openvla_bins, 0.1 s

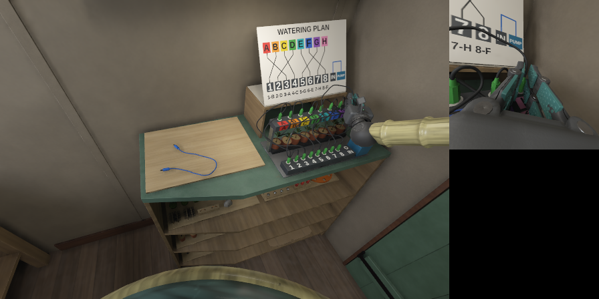R 539 -209 855, 24 -68 69, 97 17 -17, 10. Base. Camera 1519, 0 -72 -70

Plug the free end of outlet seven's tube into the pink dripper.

128 128 128 128 128 128 0 128 128 128
